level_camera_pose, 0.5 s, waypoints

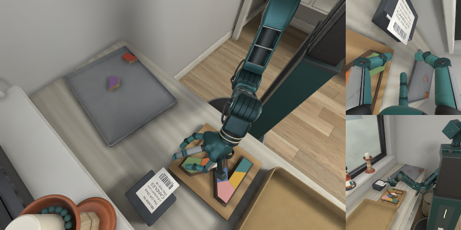R 36 570 158, -78 61 -10, -49 -52 70, 60, tips 0 -38 152, 33 19 153, -33 19 153. Base. Camera 677, 0 88 47, 100 0 0
R509642290422561490451448570060t500500500i500500500m500500500 B500500500

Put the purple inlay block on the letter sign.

R486642304427558463435425512060t500499500
